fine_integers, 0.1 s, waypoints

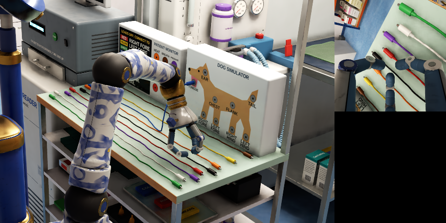R 455 50 49, 3 -51 -86, -6 86 -51, 22, tips 0 -19 133, 17 9 133, -16 9 132. Base. Camera -536 -1068 842, 57 72 -40, 80 -60 5
45497,5028,4946,-996,30113,-8278,2204,0,-1920,13288,1681,943,13257,-1616,918,13232,0,0,0

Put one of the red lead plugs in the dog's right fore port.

45440,4602,4117,-899,30178,-8306,2196,0,-1928,13305,1631,975,13277,-1684,947,13284,28,3,-8
